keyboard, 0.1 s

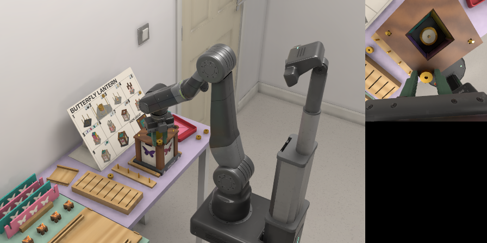R -86 1217 1527, -1 100 0, 92 1 40, 34. Base. Camera 1378, 0 59 81, 100 -1 0

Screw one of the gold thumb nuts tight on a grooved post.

> q13
